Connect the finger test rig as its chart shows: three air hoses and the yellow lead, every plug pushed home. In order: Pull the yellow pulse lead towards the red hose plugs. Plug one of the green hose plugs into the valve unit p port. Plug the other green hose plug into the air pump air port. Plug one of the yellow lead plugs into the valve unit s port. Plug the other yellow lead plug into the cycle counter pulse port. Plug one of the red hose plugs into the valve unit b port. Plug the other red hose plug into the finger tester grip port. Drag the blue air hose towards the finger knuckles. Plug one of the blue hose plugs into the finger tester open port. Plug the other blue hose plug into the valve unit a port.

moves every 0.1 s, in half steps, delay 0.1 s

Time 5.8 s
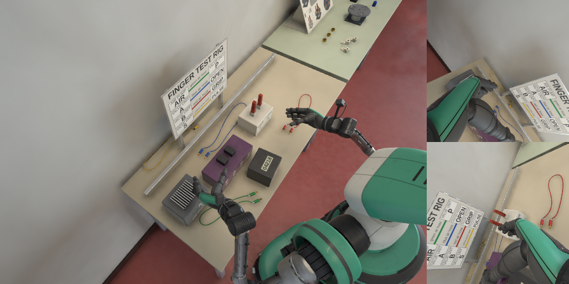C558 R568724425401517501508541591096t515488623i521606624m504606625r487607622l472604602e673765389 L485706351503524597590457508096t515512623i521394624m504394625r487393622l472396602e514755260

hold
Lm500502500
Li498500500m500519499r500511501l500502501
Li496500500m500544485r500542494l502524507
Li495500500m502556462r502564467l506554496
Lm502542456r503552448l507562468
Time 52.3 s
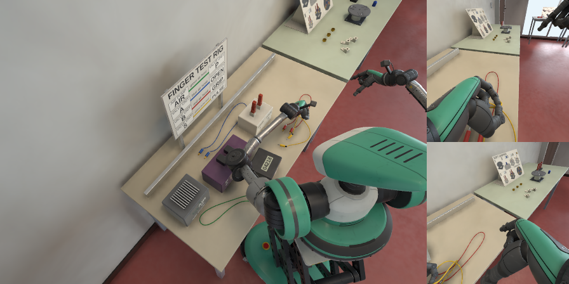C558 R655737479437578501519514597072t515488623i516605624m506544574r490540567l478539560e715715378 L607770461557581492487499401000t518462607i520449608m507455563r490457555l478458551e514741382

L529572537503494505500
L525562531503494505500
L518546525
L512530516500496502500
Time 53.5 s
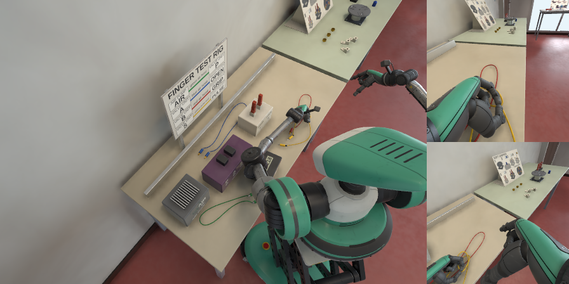C558 R655737479437578501519514597072t515488623i516605624m506544574r490540567l478539560e715715378 L614790470553584495492500400000t519462608i521449608m507455563r490457555l478458551e529744385

Lt497510505i496489505m499501505r500501502l501502504
Lt496524508i495472508m499501506r500502505l501502506
Lt496527507i495468507m500502508r500502508l501502507
Lm500500507
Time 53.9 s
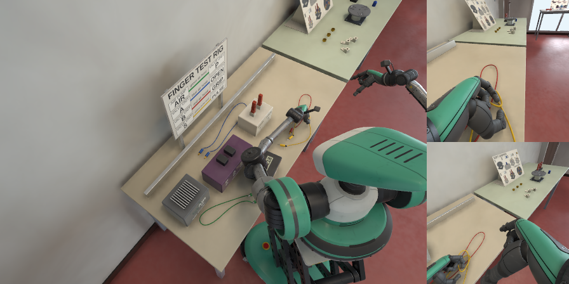C558 R655737479437578501519514597072t515488623i516605624m506544574r490540567l478539560e715715378 L614790470553584495492500400026t515481615i516426616m506457569r490459561l479461557e529744385

Lt499509500
Lr500500502l500500501
Lm500500501r500500502
Lt501501500
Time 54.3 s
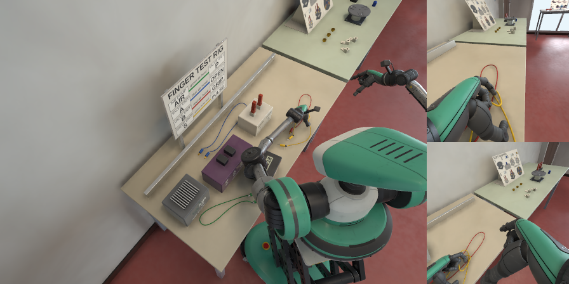C558 R655737479437578501519514597072t515488623i516605624m506544574r490540567l478539560e715715378 L614790470553584495492500400039t514490615i515416616m506456574r490460565l479461559e529744385

hold
hold
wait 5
L499492496
L499478494
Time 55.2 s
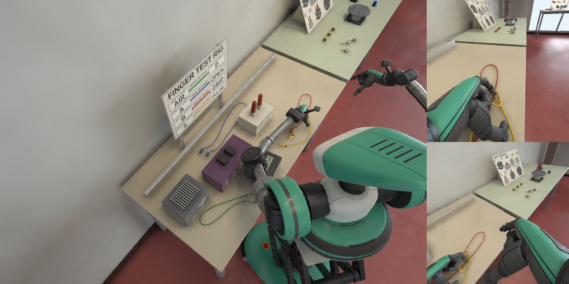C558 R655737479437578501519514597072t515488623i516605624m506544574r490540567l478539560e715715378 L614789470553584495492500400040t515491615i515416616m506457574r490460566l479461559e529744385

L499462494
L501448494
L502430498e492480508
L502412502e495472513
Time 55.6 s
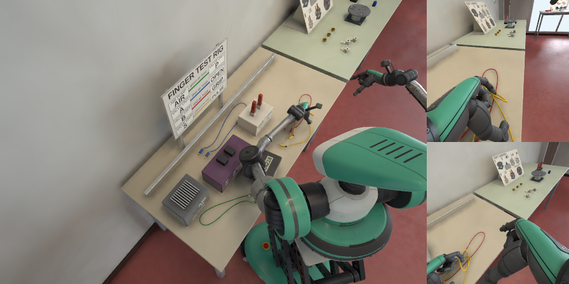C558 R655737479437578501519514597072t515488623i516605624m506544574r490540567l478539560e715715378 L614779469553584496492500400040t515491615i515416616m506457574r490460566l479461559e526741386

L503414503e497468515
L501432504e499472513
L500460502
L500482500
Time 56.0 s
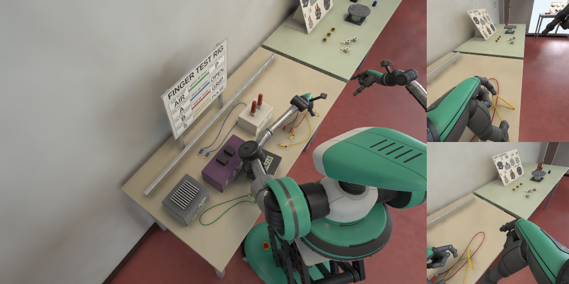C558 R655737479437578501519514597072t515488623i516605624m506544574r490540567l478539560e715715378 L614765470553584496492500400040t515491615i515416616m506457574r490460566l479461559e526736388

hold
hold
hold
hold
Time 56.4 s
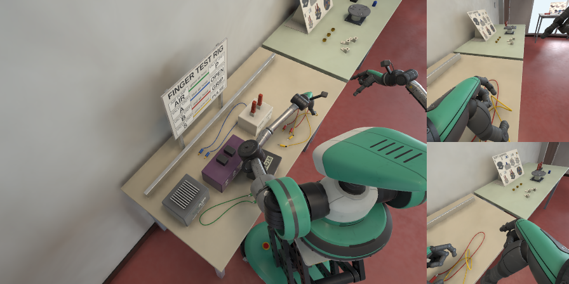C558 R655737479437578501519514597072t515488623i516605624m506544574r490540567l478539560e715715378 L614765470553584495492500400040t515491615i515416616m506457574r490460566l479461559e526736388

hold
L487494488500502502500t501494492i501505492
L474488475501502504500t501488491i501511491
L454478457501504506500t501488492i501511493
L438472442501508506500t501490497i501510498
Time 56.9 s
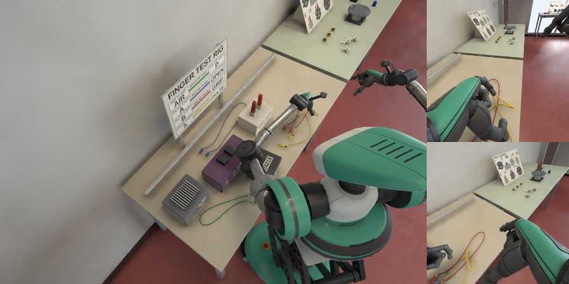C558 R655737479437578501519514597072t515488623i516605624m506544574r490540567l478539560e715715378 L612764468552585495491500400031t516485609i516422610m506457574r490460566l479461559e522736388

L430468433502510508500t501491499i501505500
L432470433500510508500i501505500
L448476448499508506500t500502500i500501499
L466482465499506504500t500502499i501505498m500500499r500500499l500500499
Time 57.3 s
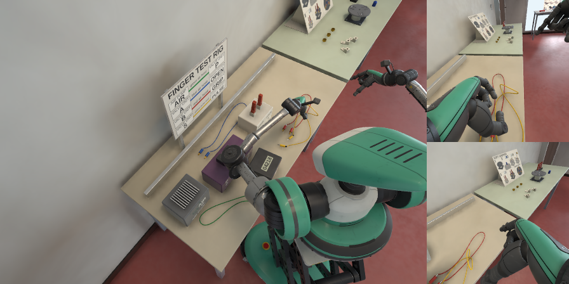C558 R655737479437578501519514597072t515488623i516605624m506544574r490540567l478539560e715715378 L597757454547588494486501401014t517473606i517432608m506457574r490460566l479461559e504734380

L482492482t500501500i500502500m499500500r499500500l501500500
Lt500497500i500502501m500500501
Lt500499501i499499501m500500501r500500501l500500501
Lt500497499i500504499m500500499r500500499l500500499
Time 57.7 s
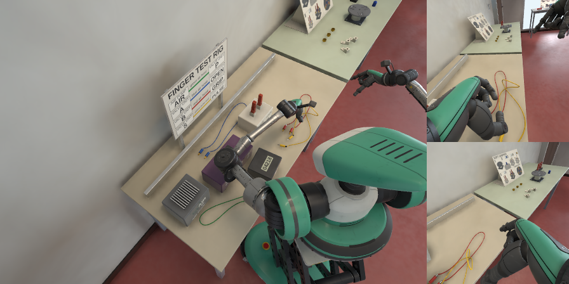C558 R655737479437578501519514597072t515488623i516605624m506544574r490540567l478539560e715715378 L593756451546589493484501401013t517474606i517434608m506457574r490460566l479461559e501734378

L502498500t500498500i500501500m500499500r501500500l500500501
Lt501497499i501503499m500500499r500500499l500500499 B497501506
Lt501500501i500499501m500500501r500500501l500500501 B493501517
B487502531
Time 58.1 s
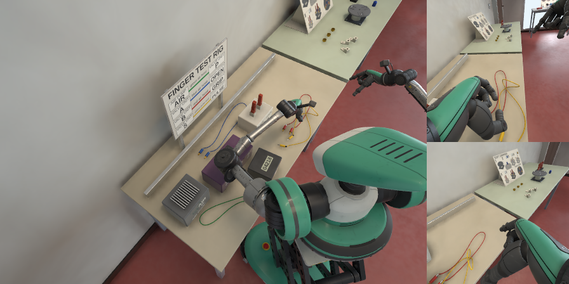C558 R652737479437578499517514598072t515488623i516605624m506544574r490540567l478539560e714715379 L591756450546589493486500401010t518471606i518436607m506457574r490460566l478461559e500734375

Lt500501501 B482503543
B477504554
B473503563
B470503570
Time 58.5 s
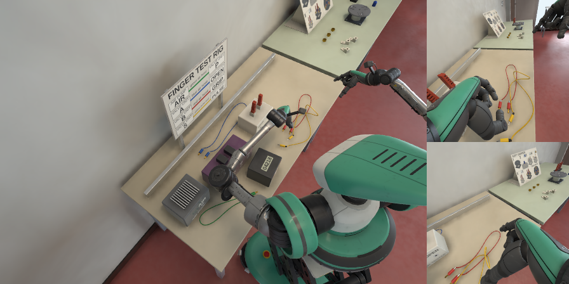C558 R629737476438578490502514599072t515488623i516605624m506544574r490540567l478539560e705715387 L573756438546589500500500400011t518472607i518435608m506457574r490460566l478461560e495734351

B467504576
B466504579
B466504581
L500498498 B467504579
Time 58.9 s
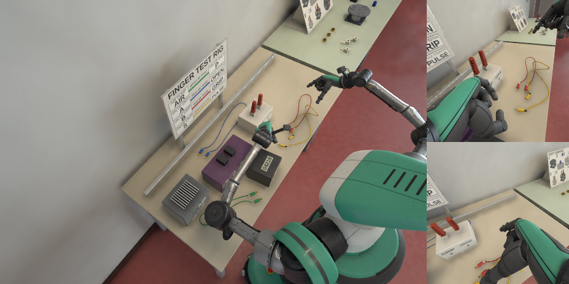C558 R596736465442578477480514597072t515488623i516605624m506544574r490540567l478539560e691715396 L551756416545589511523501403011t518472607i518435608m506457574r490460566l478461560e493734314

B467504576
B470504570
B473504562
B478503552
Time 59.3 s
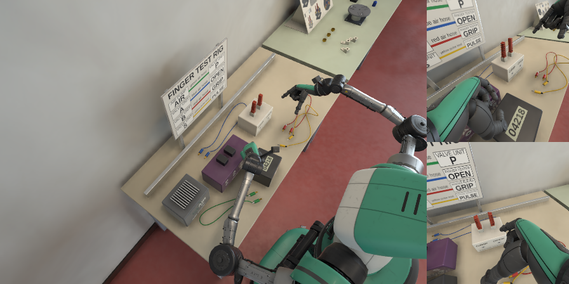C558 R570736450448578466461514591072t515488623i516605624m506544574r490540567l478539560e676715401 L535755392542589520542501409011t518472607i518435608m506457574r490460566l478461560e499734281

B482502542
B488502530
B493501516
hold
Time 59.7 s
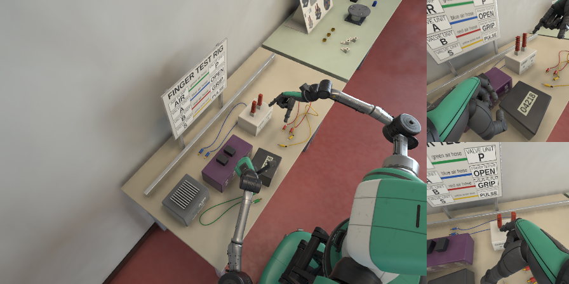C558 R559736441451578461453514587072t515488623i516605624m506544574r490540567l478539560e669715402 L529756380540589524550501413011t518472607i518435608m506457574r490460566l478461560e504734266

hold
hold
hold
hold
